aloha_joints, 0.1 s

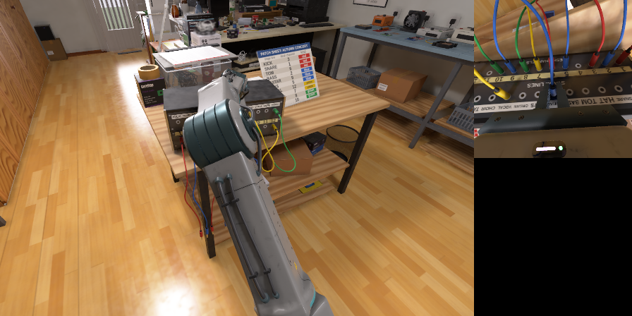R joints -27 42 -44 73 45 44 -29, 780 30 878, 58 4 -82, -7 100 0, 13. Torso joints 292. Base. Head -11 39. Camera 6 134 1315, 76 -15 -63, -19 -98 0
[-0.475, 0.725, -0.774, 1.275, 0.790, 0.770, -0.509, 0.11, 0.292, 0.000, 0.000, 0.000, -0.190, 0.680]

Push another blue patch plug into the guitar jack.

[-0.462, 0.745, -0.767, 1.243, 0.797, 0.770, -0.504, 0.00, 0.292, 0.000, 0.000, 0.000, -0.190, 0.680]
